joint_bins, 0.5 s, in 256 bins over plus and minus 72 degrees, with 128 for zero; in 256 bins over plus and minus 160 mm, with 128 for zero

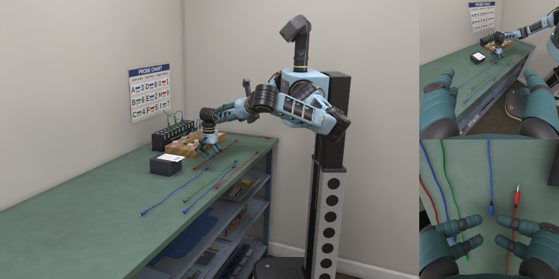R joints 48 16 -61 88 -131 100 -96, 461 -44 55, -1 0 -100, 90 -44 -1, 18, tips 19 -17 109, 19 17 109, -19 16 109, -19 -17 109. L joints 139 106 -111 82 -37 103 -160, 361 461 392, 31 -86 -40, -94 -34 0, 112, tips 19 66 131, 19 -66 131, -19 -66 131, -19 66 131. Torso joints 773. Base. Camera 443 1759 685, 1 -96 -28, -100 -1 0

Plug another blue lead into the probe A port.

128 119 122 107 123 114 123 16 128 130 128 128 126 127 128 126 127 128 130 127 128 128 128 128 128 128 128 255 128 128 128 128 128 128 128 128 128 128 128 128 128 128 128 128
